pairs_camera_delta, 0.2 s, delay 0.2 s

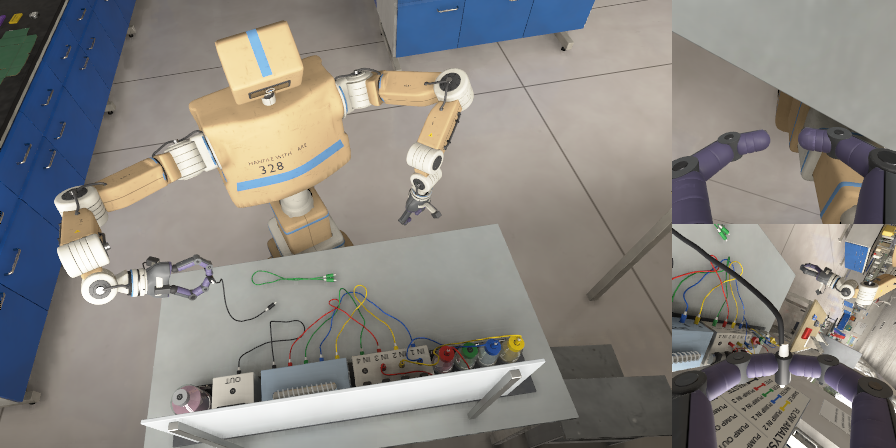R -292 123 988, 86 -3 51, 25 -85 -47, 6, tips 0 -12 129, 0 11 129. L 252 -22 1365, 0 47 88, -76 57 -30, 21, tips 0 19 130, 0 -19 131. Base. Camera 1312, -9 -55 -83

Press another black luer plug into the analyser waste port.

R: position x=-23 y=+66 z=+39 rotation rx=-30.8 ry=-9.8 rz=-3.5 grip=-6 thumb thumb_x=+0 thumb_y=+18 thumb_z=-12 index index_x=+0 index_y=-27 index_z=-21 | L: position x=+0 y=+0 z=+0 rotation rx=+0.0 ry=-0.1 rz=+0.0 grip=+1 thumb thumb_x=+0 thumb_y=+0 thumb_z=+0 index index_x=+0 index_y=+0 index_z=+0 | base forward=+0 left=+0 turn_left=+0.0
